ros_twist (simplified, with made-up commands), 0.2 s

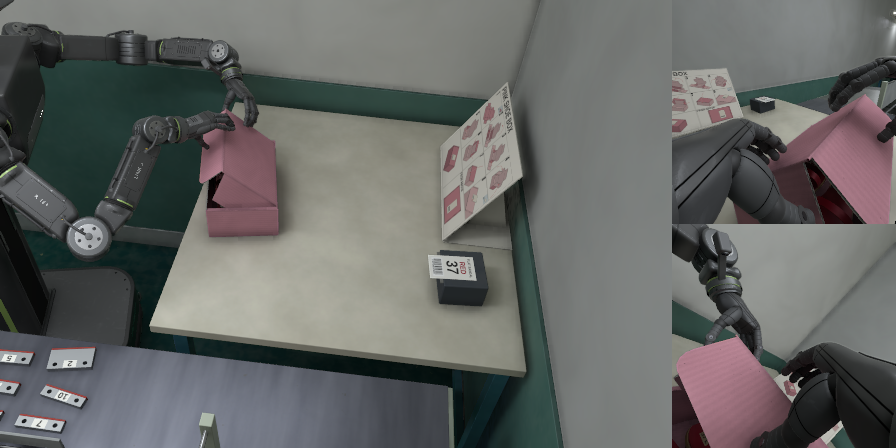R 575 -28 1021, 48 28 -83, 73 41 55, 70, tips 13 -3 104, 18 80 105, 3 79 105, -10 80 103, -23 79 90. L 621 82 986, -27 -62 -73, -81 56 -17, 63, tips 12 -1 104, 17 -78 105, 4 -76 105, -11 -78 102, -23 -79 90. Base. Camera 659 -1371 2045, 13 69 -71, 99 -13 6

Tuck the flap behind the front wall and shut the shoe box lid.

right_twist: {linear: {x: 0.016, y: -0.013, z: -0.034}, angular: {x: 0.32, y: -0.53, z: 0.00}}
right_gripper: {position: 0.068}
right_thumb: {thumb_x: -0.001, thumb_y: 0.001, thumb_z: 0.005}
right_index: {index_x: 0.000, index_y: 0.000, index_z: 0.000}
right_middle: {middle_x: 0.000, middle_y: 0.000, middle_z: 0.000}
right_ring: {ring_x: 0.000, ring_y: 0.000, ring_z: 0.000}
right_little: {little_x: 0.000, little_y: 0.000, little_z: 0.000}
left_twist: {linear: {x: -0.004, y: 0.003, z: -0.008}, angular: {x: 0.10, y: 0.00, z: 0.01}}
left_gripper: {position: 0.064}
left_thumb: {thumb_x: 0.000, thumb_y: 0.000, thumb_z: 0.000}
left_index: {index_x: 0.000, index_y: 0.000, index_z: 0.000}
left_middle: {middle_x: 0.000, middle_y: 0.000, middle_z: 0.000}
left_ring: {ring_x: 0.000, ring_y: 0.000, ring_z: 0.000}
left_little: {little_x: 0.000, little_y: 0.000, little_z: 0.000}
cmd_vel: {linear: {x: 0.000, y: 0.000}, angular: {z: 0.00}}
